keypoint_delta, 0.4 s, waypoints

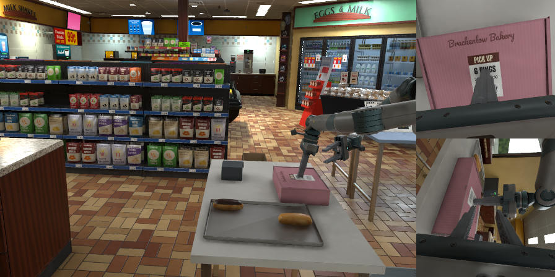R 605 473 1675, -77 16 -61, -21 -98 1, 50. L 457 542 1581, -18 98 1, 7 0 100, 0. Base. Camera 630, 0 23 97, 100 -2 0

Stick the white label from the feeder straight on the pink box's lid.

R499500500 L513490499501501500501501500 B500500500
